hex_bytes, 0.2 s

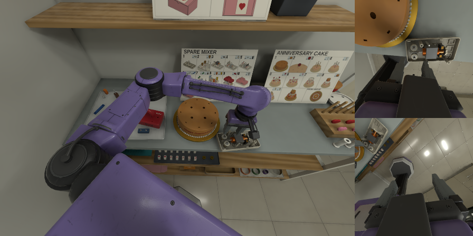R 424 250 13, 0 100 0, 86 0 -52, 94. L 242 500 276, 0 100 0, 99 0 -12, 46. Base. Head 31 55. Camera 625, 0 82 57, 100 0 0

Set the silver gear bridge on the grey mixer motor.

8008008008008008000008015968047FD80892E835800800800800800
